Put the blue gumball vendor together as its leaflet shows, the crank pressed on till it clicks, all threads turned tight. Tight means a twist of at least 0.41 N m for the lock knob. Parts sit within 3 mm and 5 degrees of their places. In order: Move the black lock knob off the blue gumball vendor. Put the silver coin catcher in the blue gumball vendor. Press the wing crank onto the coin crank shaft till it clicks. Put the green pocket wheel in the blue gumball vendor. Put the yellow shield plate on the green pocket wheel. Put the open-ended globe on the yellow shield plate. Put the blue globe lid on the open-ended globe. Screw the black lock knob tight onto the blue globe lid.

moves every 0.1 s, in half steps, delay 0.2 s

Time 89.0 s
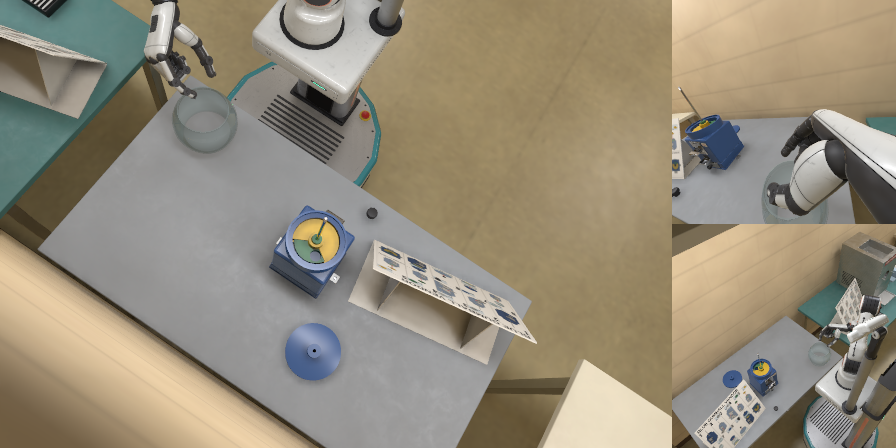C572 R452829443559565452439497421033t521528676i521604678m509562605r486557594l470555585e476699493

R460562528504516498500
R478536512504508501500
hold
R500502497
R501500499
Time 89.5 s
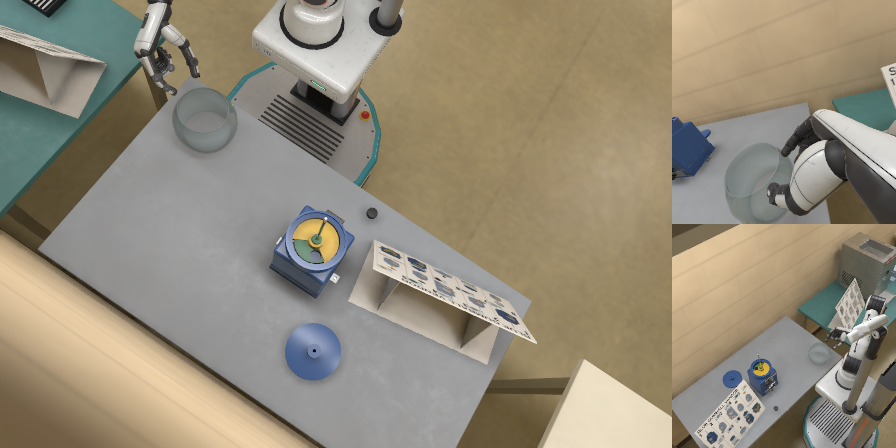C572 R443842449555563446430500429033t521528676i521604678m509562605r486557594l470555585e466709500

hold
hold
R501500499
R501500496
hold
R503500497
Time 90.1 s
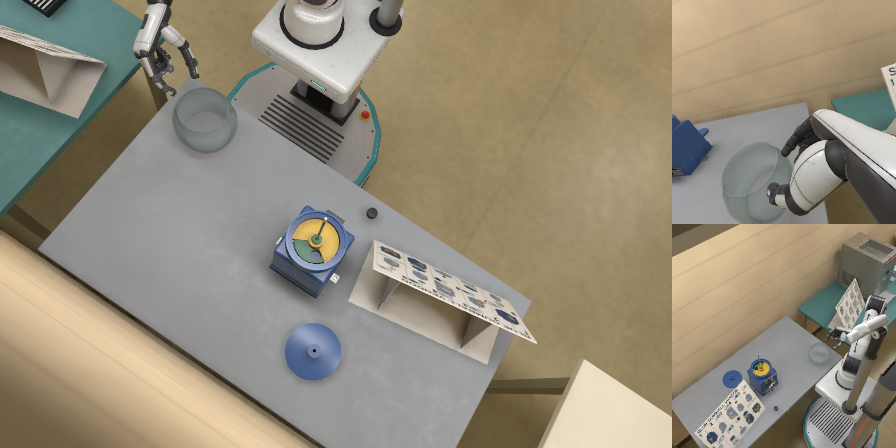C572 R443842448555564446430500429033t521528676i521604678m509562605r486557594l470555585e466709500

hold
hold
Rt500500501i500502500m500500501
Rt500487503i500518499m500500508r500500504
Rt500459499i501541493m498524537r498507528l501499514
Rt500436485i506566477m496575553r495545559l497516549
